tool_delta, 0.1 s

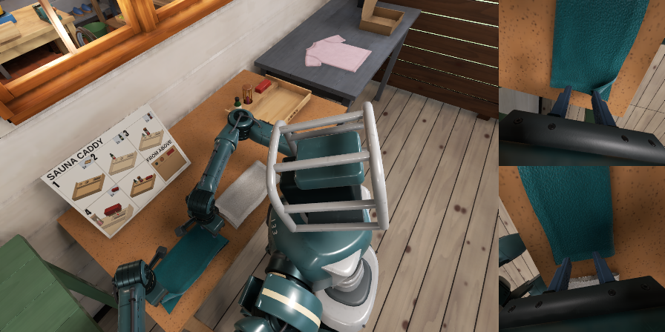R -179 827 378, -7 100 6, -81 -9 59, 41. L -322 831 190, -8 99 7, 80 11 -60, 38. Base. Camera 883, -4 79 61, 100 5 0

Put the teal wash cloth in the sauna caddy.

R502549508516501499502 L500455507484499498504 B500500500
